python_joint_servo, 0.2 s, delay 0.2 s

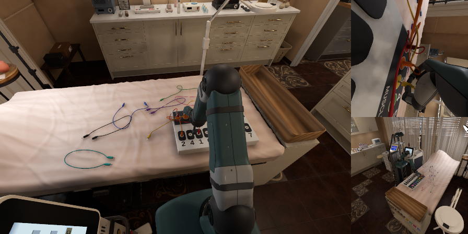R joints 8 45 117 -41 -63, 648 -103 74, 47 -61 -64, 79 61 -1, 1, tips 17 33 107, 19 54 110, 6 45 62. Torso joints 620. Base. Head -12 49. Camera 16 156 798, 64 -14 -75, -21 -98 0
arm.servo_j([0.134, 0.784, 2.042, -0.712, -1.108])
arm.gripper.move(0.001)
arm.move_thumb(0.017, 0.033, 0.107)
arm.move_index(0.019, 0.054, 0.110)
arm.move_middle(0.006, 0.045, 0.062)
torso.move(0.620)
base.move(0.000, 0.000, 0.000)
head.move(-0.214, 0.854)

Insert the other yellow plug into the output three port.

arm.servo_j([0.131, 0.780, 2.057, -0.723, -1.106])
arm.gripper.move(0.000)
arm.move_thumb(0.018, 0.039, 0.104)
arm.move_index(0.020, 0.045, 0.105)
arm.move_middle(0.006, 0.046, 0.062)
